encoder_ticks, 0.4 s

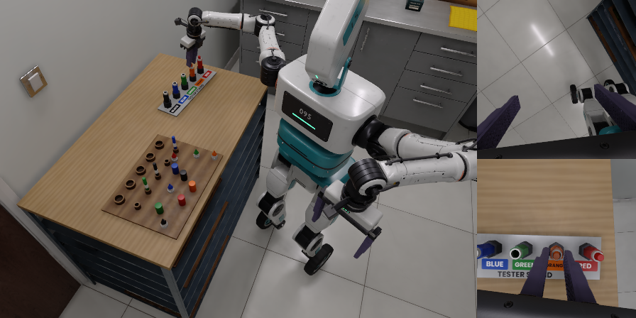R joints 90 133 -85 89 -96 84 -148, 68 -757 118, 5 -20 -98, -97 -24 0, 25. L joints -17 130 36 102 130 -93 32, 388 326 309, 0 0 -100, 0 -100 0, 128. Torso joints 381. Base. Camera 865 448 1129, -43 -46 -78, -74 67 1
3067,3559,1078,3059,952,3006,368,25,1855,3525,2452,3214,3524,989,2412,128,381,0,0,2048

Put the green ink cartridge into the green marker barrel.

3057,3526,1140,3154,957,3081,489,30,1854,3523,2450,3218,3521,994,2413,128,383,0,0,2048
